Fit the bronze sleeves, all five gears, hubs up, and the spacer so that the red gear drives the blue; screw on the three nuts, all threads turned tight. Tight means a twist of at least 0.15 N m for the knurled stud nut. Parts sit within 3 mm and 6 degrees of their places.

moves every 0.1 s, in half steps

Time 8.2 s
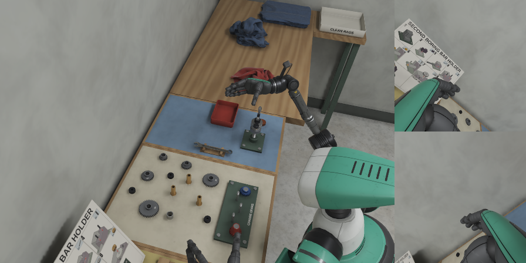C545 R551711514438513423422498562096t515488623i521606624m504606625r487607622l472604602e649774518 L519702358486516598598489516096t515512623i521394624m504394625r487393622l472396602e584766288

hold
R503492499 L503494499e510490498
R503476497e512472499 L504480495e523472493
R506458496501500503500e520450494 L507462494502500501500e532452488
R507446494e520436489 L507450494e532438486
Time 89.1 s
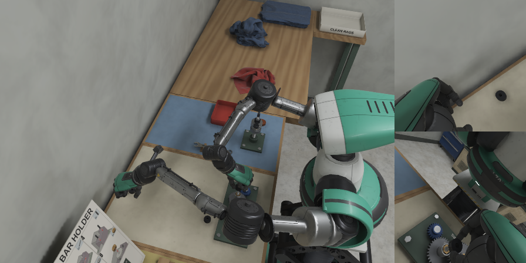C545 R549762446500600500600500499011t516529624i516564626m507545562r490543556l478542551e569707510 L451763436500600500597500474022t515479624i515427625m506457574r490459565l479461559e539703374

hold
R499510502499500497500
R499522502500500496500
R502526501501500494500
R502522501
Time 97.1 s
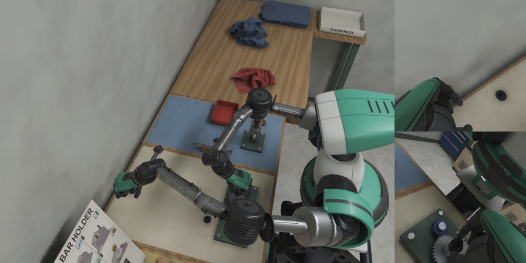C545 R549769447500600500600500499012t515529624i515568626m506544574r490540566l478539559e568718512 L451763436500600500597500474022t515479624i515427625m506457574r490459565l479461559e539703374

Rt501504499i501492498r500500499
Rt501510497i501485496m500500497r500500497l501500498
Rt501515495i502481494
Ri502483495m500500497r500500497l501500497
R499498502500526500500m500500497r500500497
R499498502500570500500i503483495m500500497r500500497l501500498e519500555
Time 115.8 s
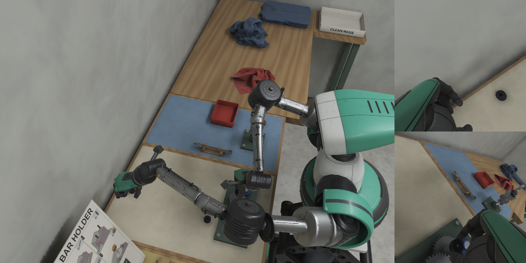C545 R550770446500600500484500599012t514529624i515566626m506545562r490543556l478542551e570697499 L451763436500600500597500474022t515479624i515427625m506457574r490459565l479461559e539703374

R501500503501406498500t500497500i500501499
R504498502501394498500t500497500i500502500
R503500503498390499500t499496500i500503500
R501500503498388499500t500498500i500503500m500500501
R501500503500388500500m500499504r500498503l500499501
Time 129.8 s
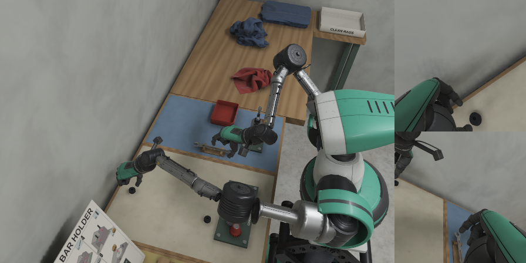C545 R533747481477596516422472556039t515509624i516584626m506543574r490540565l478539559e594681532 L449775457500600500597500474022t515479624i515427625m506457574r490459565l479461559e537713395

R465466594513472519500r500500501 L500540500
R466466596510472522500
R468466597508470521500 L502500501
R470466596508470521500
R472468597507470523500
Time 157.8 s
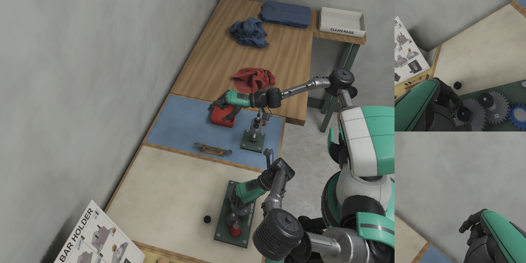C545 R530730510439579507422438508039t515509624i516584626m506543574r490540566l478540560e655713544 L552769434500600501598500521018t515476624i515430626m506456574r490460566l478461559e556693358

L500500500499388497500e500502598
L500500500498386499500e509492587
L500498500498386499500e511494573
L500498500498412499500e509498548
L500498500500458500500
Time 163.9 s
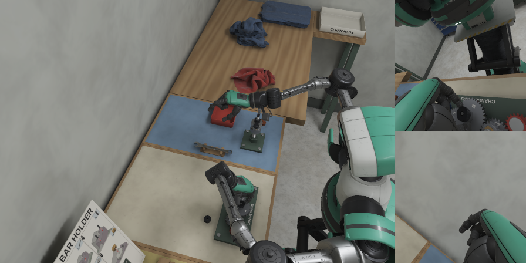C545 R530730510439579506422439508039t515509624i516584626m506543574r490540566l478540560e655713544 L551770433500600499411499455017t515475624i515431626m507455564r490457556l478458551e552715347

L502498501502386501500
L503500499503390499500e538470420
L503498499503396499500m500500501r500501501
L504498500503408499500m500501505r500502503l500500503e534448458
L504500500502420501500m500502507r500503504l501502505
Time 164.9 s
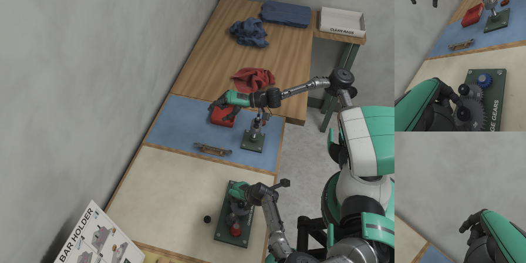C545 R530730510439579507422438508039t515509624i516584626m506543574r490540566l478540560e655713544 L552770433500600500553500415017t515476624i515430626m507457573r490460563l479461558e564693332

L499498502500408500500r500500502
L499498502500398500500m500500501r500500502l500500501e482468590
L501500503498390499500
L499498502498388499500e486480621
L500500500498388499500
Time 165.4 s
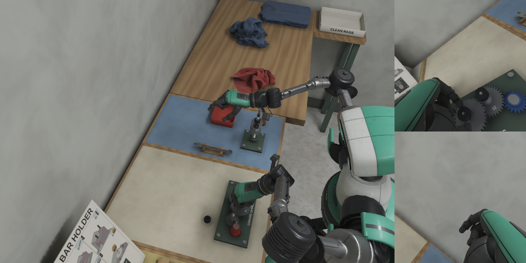C545 R530730510439579507422438508039t515509624i516584626m506543574r490540566l478540560e655713544 L552769433501600501600500494017t515476624i515430626m506457574r490460566l479461560e560686355

L502500501498386499500e496500608
L502500501498386499500
L502498501498386499500
L502498501498388499500e498520563
L502500501499422497500
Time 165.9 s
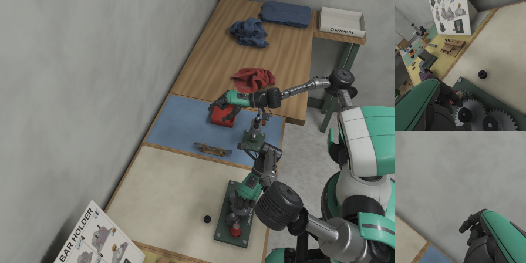C545 R530730510439579507422438508039t515509624i516584626m506543574r490540566l478540560e655713544 L552769433499600500555500583017t515476624i515430626m506457574r490460566l479461560e559689378

L500500500499466497500
L501500498500492500500
hold
hold
Li500503499
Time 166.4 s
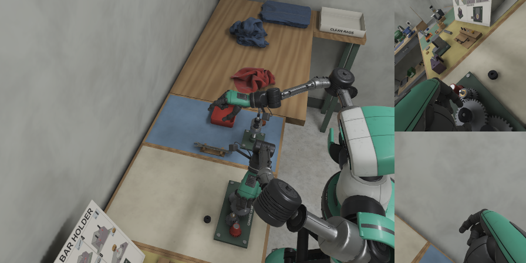C545 R530730510439579507422438508039t515509624i516584626m506543574r490540566l478540560e655713544 L552769433500600500542500591017t515476624i515430626m506457574r490460566l479461560e559690379

Lt500496500i500507499
Li500506500
Lt500496500
Lt500499500i500499500
Lt501495499i501505498m500500499r500500499
Lt501489497i502512496m500500497r500500497l500500498
Lt501484495i502517495l501500497
L500500500500502500500i502516495m500500497r500500497
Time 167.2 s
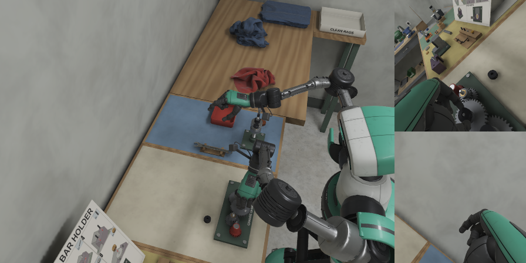C545 R530730510439579506422438508039t515509624i516584626m506543574r490540566l478540560e655713544 L552769433500600500542500591010t515471624i516436625m506457572r490460564l479461558e559690379

L500500500500534500500m500500497r500500497l501499497
L502500501500578500500m500500497r500500497
L503500499500604500500t501485496m500500497r500500497l500500498
L503500499500610500500m500500497r500500497l500500498e503480429
L503500499500612500500
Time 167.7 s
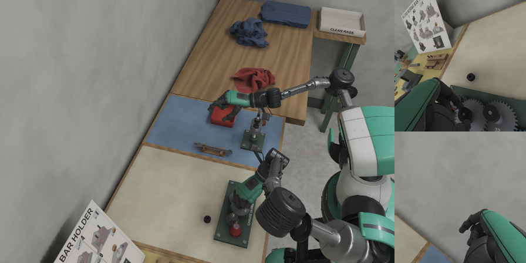C545 R530730510439579506422438508039t515509624i516584626m506543574r490540566l478540560e655713544 L552769433500600500590500543010t516471624i515436625m506456567r491460559l479460554e559686369

L504502500500612500500m500500497r500499498l500499498e506494402
L504502500500612500500
L504500500501612498500e513520383
L503502499501610498500i503517495m500499498r499499499l500499499
L503502499500606500500e520530406
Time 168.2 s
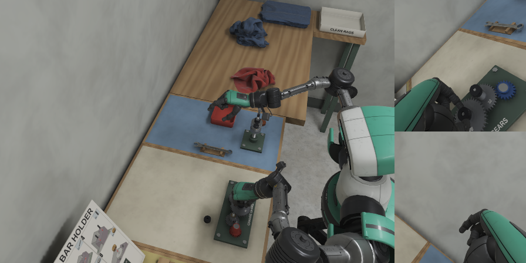C545 R530730510439579506422438508039t515509624i516584626m506543574r490540566l478540560e655713544 L552769434500600499583499445009t515470624i515435625m506456564r490459557l479459552e562690341

L503502499501596498500
L503500499501584498500t501487496r500499499l500499499
L501500498503576499500
L500500500503572499500e493548477
L500500500501572498500
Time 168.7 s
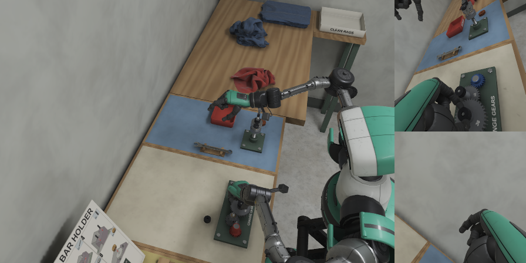C545 R530730510439579506422438508039t515509624i516584626m506543574r490540566l478540560e655713544 L552769434499600499520499402010t514470624i515435625m506455563r490458556l478458551e564698329

L501500498501574498500
L500500500500580500500
L498502499500594500500
L499500497500604500500
L498500499500610500500e464530576
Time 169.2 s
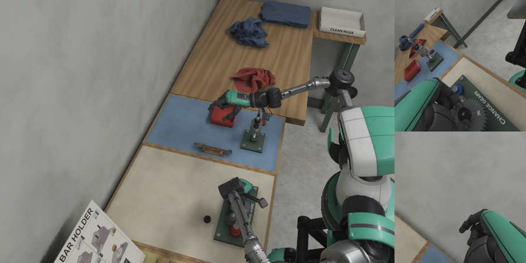C545 R530730510439579507422438508039t515509624i516584626m506543574r490540566l478540560e655713544 L552769434500600500443500418010t515470624i515435625m506455563r490458556l478458551e556712336

L500500500500612500500
L501500498499612502500e473508600
L499500497499612502500
L499500497499612502500e488498600
L499500497497594501500
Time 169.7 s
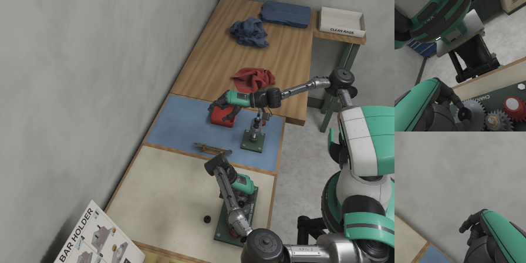C545 R530730510439579507422438508039t515509624i516584626m506543574r490540566l478540560e655713544 L552769434500600501400500508010t515470624i515435625m506455563r490458556l478458551e550715361

L499498497497552501500
hold
L499500497
hold
Lt501492498i501511497r500499500
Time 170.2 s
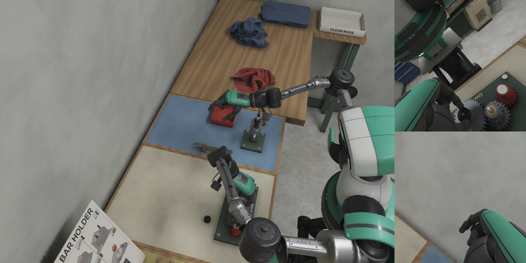C545 R530730510439579507422438508039t515509624i516584626m506543574r490540566l478540560e655713544 L552769434500600500405500531010t514470624i515435625m506455563r490458556l478458551e550715366

L501500498500494500500t500499500i500502500r500499500
L501500498500478500500t500501500i500499500r500501500
L499500497500444500500t500501500i500498500r500501500e501500454
L499502497500416500500t501501500
L501500498502404501500t501502500i500498500e510496415
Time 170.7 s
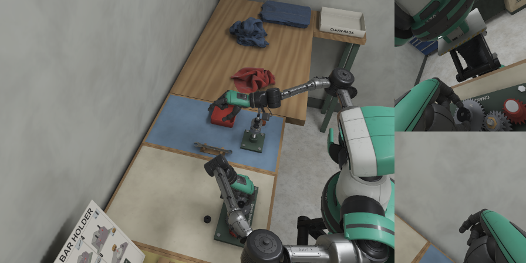C545 R530730510439579506422438508039t515509624i516584626m506543574r490540566l478540560e655713544 L552770433500600499401500486014t514472624i515433626m506455563r490458556l478458551e550715358

L500498500502400501500
L500498500502396501500e524488406
L501500498503396499500
L503498499503396499500e534474423
L502498501503400499500
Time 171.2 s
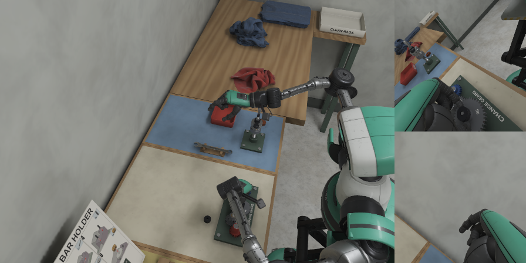C545 R530730510439579506422438508039t515509624i516584626m506543574r490540566l478540560e655713544 L552770433500600499446499416016t515474624i515431626m506455563r490458556l478458551e557711335

L502498501502410501500
L504500500502416501500m500501503r500501502l500501501e530444472
L504498502502422501500t500501500m500501506r500501506l501503503e527430488
L504498500501428498500m500500506l501502505
L504500500499428497500i500499500m500500503l500501503e504486502
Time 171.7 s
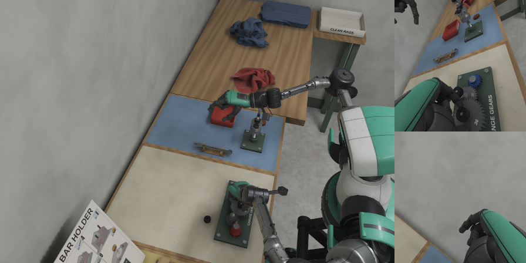C545 R530730510439579506422438508039t515509624i516584626m506543574r490540566l478540560e655713544 L553770433500600499526499404016t515475624i515431626m506456569r490459562l479460555e564697329

L500500500500422500500m500500502r500500502l500500502e490512507
L498500499500414500500m500500502r500500502l500500502
L499498502500408500500m500500502r500500502
L501498503500402500500i500501500m500500502r500500502l500500502e476474583
L501498503499398502500m500500502r500500502
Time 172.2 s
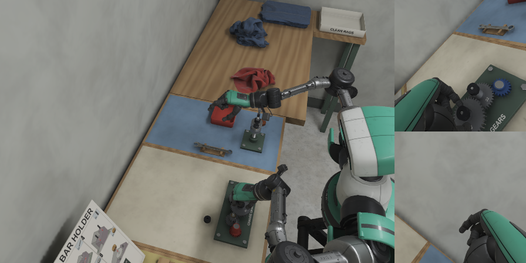C545 R530730510439579507422438508039t515509624i516584626m506543574r490540566l478540560e655713544 L552770433501600500589500455017t514475624i515430626m507457571r490459564l478460558e560696339

L499500502499396502500m500500502l501500501e478476608
L500500500498396499500m500500502l501500501
L500498500498396499500e489498604
L500500500498396499500l500500501
L502500501498396499500m500500501e503496587
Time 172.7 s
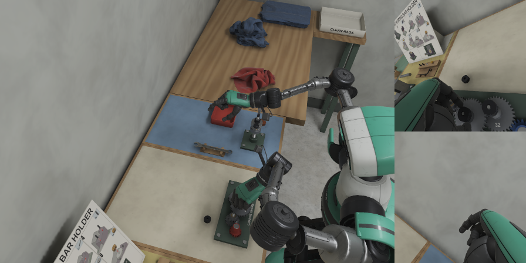C545 R530730510439579507422438508039t515509624i516584626m506543574r490540566l478540560e655713544 L552770433500600501588500547016t514475624i515430626m507457573r490459566l479460559e555694365

L502500501498424499500e514480567
L502498501498464499500
hold
hold
Li500502500
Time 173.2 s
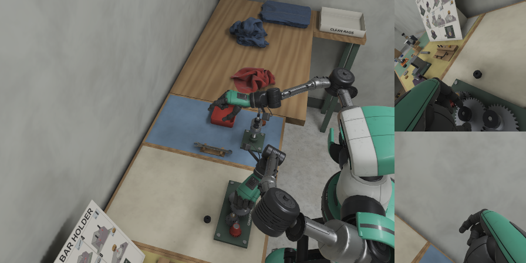C545 R530730510439579507422438508039t515509624i516584626m506543574r490540566l478540560e655713544 L552770433500600500573500568016t514475624i515431626m507457574r490459566l479460559e557692373

Lt501496501i500506500
Li500506500
Lt500495500
Lt500494499i500501499
Lt500498499i500505499
Lt501489497i502514496m500500499r500500499l500500499
Lt502480494i504524493m500500497r500500497l500500497
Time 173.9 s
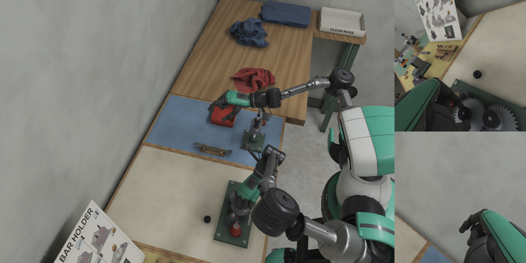C545 R530730510439579506422438508039t515509624i516584626m506543574r490540566l478540560e655713544 L552770434500600500573500568010t515470624i515434626m507457574r490459565l479460559e557692373

Lt502475491i505529489
L500498500500526500500m500500497r500500497l501499498
L500498500500568500500m500500497r500500497l501499498
L500498500500596500500t504475491i502527489m500500497l501499498e504484427
L500498500500602500500t506475491m500500497r500500497l500500498
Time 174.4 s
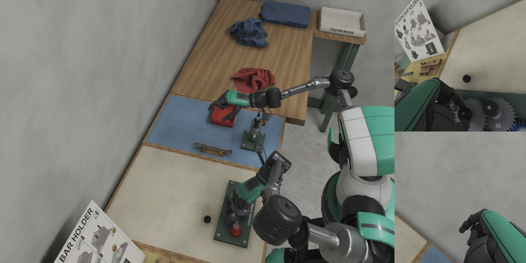C545 R530730510439579506422438508039t515509624i516584626m506543574r490540566l478540560e655713544 L552770433500600500595500532008t513469624i517436626m507457569r490459561l479459555e557690365

L502498501500602500500e507500400
L502498501503602499500m500500497r500499497l500500498
L502498501503604499500e519520393
L503498499500604500500m500500497l500499498
L503498499500596500500t503475490m500499498r499499498
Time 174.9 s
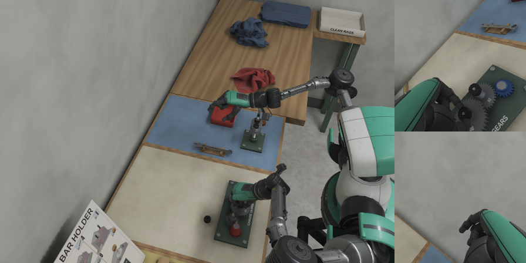C545 R530730510439579506422438508039t515509624i516584626m506543574r490540566l478540560e655713544 L552770433500600499586499448008t516470624i515436626m507457565r491459557l479459552e561693338

L503498499503586499500e523514444
L503498499503580499500
L502498501502576501500
L502498501501572498500e494538484
L502498501501572498500e483568490
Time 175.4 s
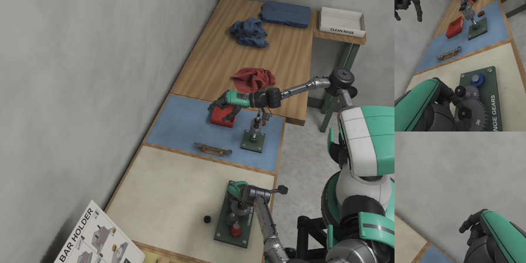C545 R530730510439579506422438508039t515509624i516584626m506543574r490540566l478540560e655713544 L551770433499600500519500402009t516469624i515435626m507456563r490458556l478458551e564699328

L502498501500578500500e475590502
L501498498498586499500e471580520
L501498498498594499500t501476491m500499499r500499500
L503498499500600500500
L501498498500604500500
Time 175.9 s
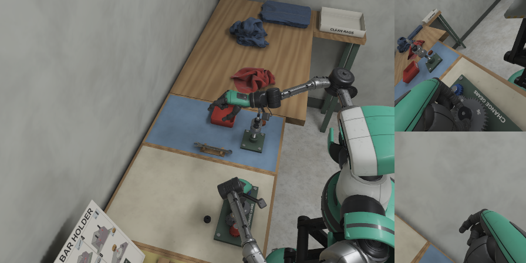C545 R530730510439579506422438508039t515509624i516584626m506543574r490540566l478540560e655713544 L551770434499600500441500419009t516469624i515435626m507455563r490457556l478458551e556717335

L501498498498604499500e469510589
L502498496497604501500
L502496496499602502500
L502496495497570501500t495476491e490498561
L499498497497528501500
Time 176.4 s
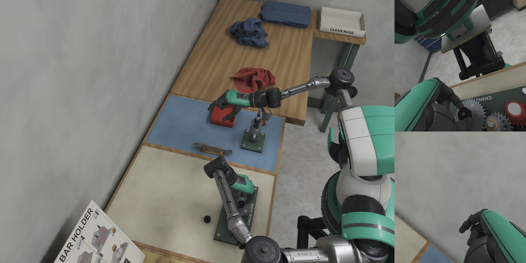C545 R530730510439579506422438508039t515509624i516584626m506543574r490540566l478540560e655713544 L552770434501600501400501492009t520469624i515436626m507455562r490457556l478458551e550720356

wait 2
L499496497t496480493i504524491
Lt498491498i502510497
Lt500501500i500499500
L496490498i500499500
L491470496499488502500t500502500i500499500
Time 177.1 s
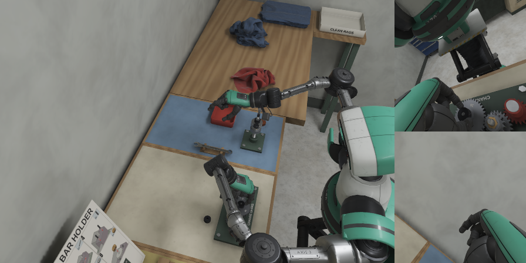C545 R530730510439579506422438508039t515509624i516584626m506543574r490540566l478540560e655713544 L551769433500600500400500495012t521470624i515433626m507455562r490457556l478458551e550719357

L481456494500472500500t500502500i500499500
L475466493500450500500t499505500i500497500m500500502r500501502l500501501e508482458
L470486493500430500500t497507500i500494499m500501506e512490439
L466496492502422501500t496506500m500502507r500502506l501502505e515496432
L464500488500420500500t496504500m499501508r500501504l501501504e519496434
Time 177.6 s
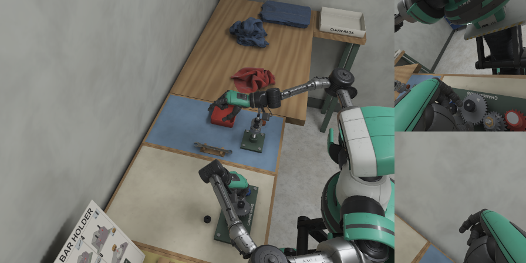C545 R530730510439579506422439508039t515509624i516584626m506543574r490540566l478540560e655713544 L544762432500600500415500447020t518477624i515428625m507456568r490459559l478460553e552716346

L461498489500420500500e521494437
L461498489502422501500i500501500m500500504r500500502l500500502e524490441
L461500489502422501500i500501500m500500502r500500502e527486444
L459498488500420500500t499500500r500500502l500500502
L459500488500420500500r500500502l500500502
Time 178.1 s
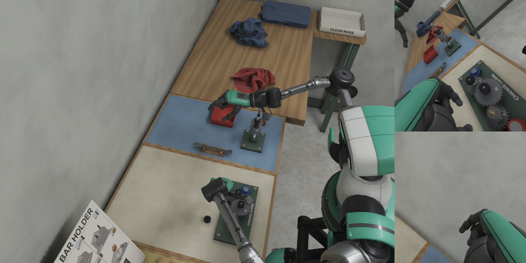C545 R530730510439579506422438508039t515509624i516584626m506543574r490540566l478540560e655712544 L534762429500600500474500404022t516479624i515427625m506457574r490459564l478461558e559713331

L459502488500422500500r500500502
L463506490500422500500e518476475
L466514492500424500500l501500501e513470486
L473534492502436501500
L478550495501452503500
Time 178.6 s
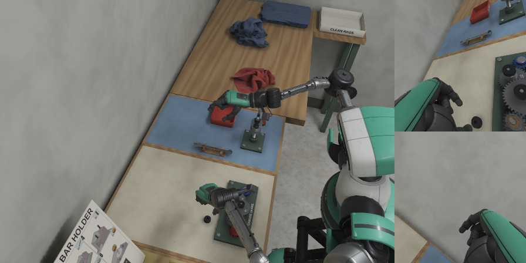C545 R530730510439579506422438508039t515509624i516584626m506543574r490540566l478540560e655713544 L524766426500600500541500409022t515479624i515427625m506457574r490459565l479461560e563708325

L489570495500468500500
L494570499498480499500
L498544499500490500500
L500514500
hold
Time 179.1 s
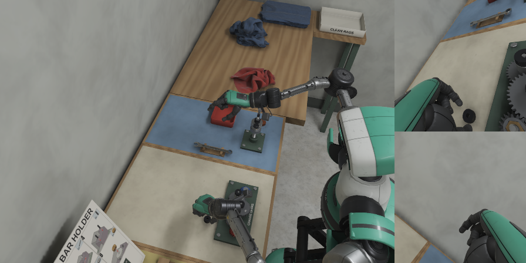C545 R530730510439579506422439508039t515509624i516584626m506543574r490540566l478540560e655713544 L522779426500600500556500417022t515479624i515427625m506457574r490459566l479461560e561711327

hold
L500518500
L500534500
L500526500
hold
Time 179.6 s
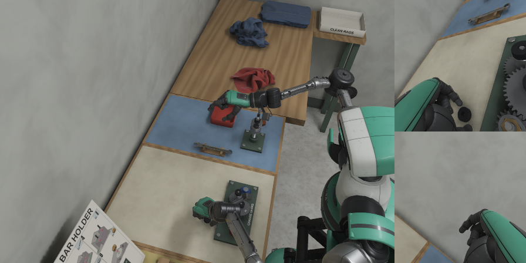C545 R530730510439579507422438508039t515509624i516584626m506543574r490540566l478540560e655713544 L522784426500600500556500417022t515479624i515427625m506457574r490459566l479461560e560713327

hold
hold
hold
Lt500497500i500502500
Lt500495500i500505500
hold
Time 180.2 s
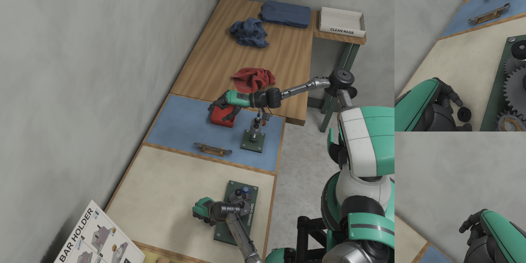C545 R530730510439579507422438508039t515509624i516584626m506543574r490540566l478540560e655713544 L522784426500600500556500417018t515476624i515429625m506457574r490459566l479461560e560713327

Lt500496500i500505500
Lt500496500i500505500
Lt500496500i500505500
Lt500496500i500503500
Lt500497499i500504499
Lt501491497i502510497m500500498r500500498l500500498
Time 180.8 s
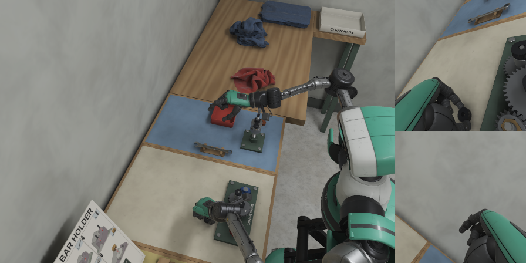C545 R530730510439579507422438508039t515509624i516584626m506543574r490540566l478540560e655713544 L522784426500600500556500417011t515472625i515434626m506457574r490459566l479461560e560713327

Lt501486495i502515495m500500497r500500497
L500494500t501485495i502515495m500500497l501500497
L500462500t501485496m500500497r500500497e504478500
L500428500m500500497r500500497l501500498
L505412498m500500497l500500498
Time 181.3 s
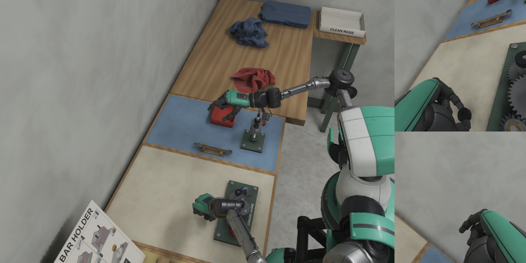C545 R530730510439579507422438508039t515509624i516584626m506543574r490540566l478540560e655713544 L522776426500600500556500417010t515471624i515436625m506456569r490459561l479461556e562709327

L512418499498492499500m500500497r500500497l500500498
L516444498498466499500
L519472497498440499500m500500497r500499497l500499498
L521488498500426500500e495466526
L522492499500424500500e488466541
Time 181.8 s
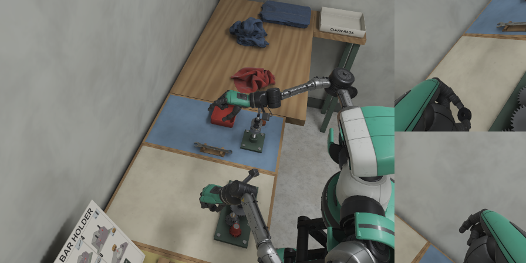C545 R530730510439579507422438508039t515509624i516584626m506543574r490540566l478540560e655713544 L526763425500600500583500444010t515471624i515436625m506456565r490459558l479460553e563702328

L525496498500424500500m500499498r500499498l500499498e484470550
L523500497500424500500e482472560
L523502497498422499500
L523500497498422499500
L521500498498424499500
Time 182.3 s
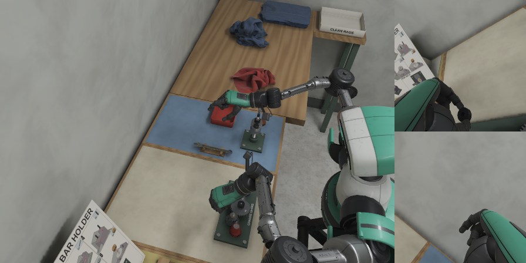C545 R530730510439579507422438508039t515509624i516584626m506543574r490540566l478540560e655713544 L532763424500600501600500506010t515471624i515436625m506455563r490458556l478459551e558695343

L521500498498424499500e487486573
L519502497498422499500
L519502497498422499500e496488568
L518502499501424498500e510466566
L518502499500426500500e520454564
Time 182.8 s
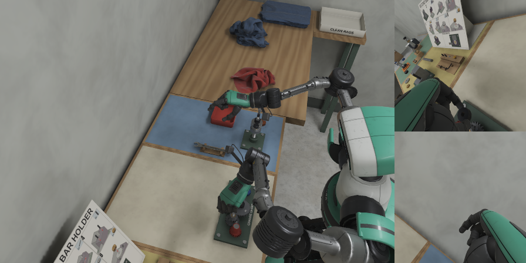C545 R530730510439579507421439508039t515509624i516584626m506543574r490540566l478540560e655713544 L537763424500600500567500575010t515471624i515436625m506455563r490458556l478459551e557691362

L532508497500430500500e521460555
L544514494501440498500e520470544
L531510494500464500500e513482525
hold
hold
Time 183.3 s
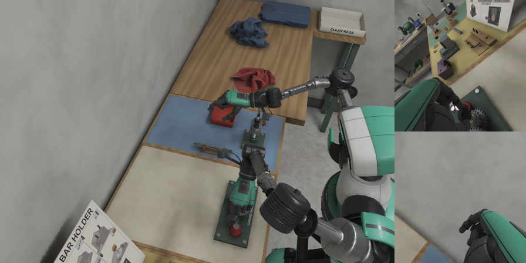C545 R530730510439579507422438508039t515509624i516584626m506543574r490540566l478540560e655713544 L544765423499600500530500595010t515471624i515436625m506455563r490458556l478459551e561684371

hold
L502508501499500497500
L503514503496500498500
L501516503
L500514500
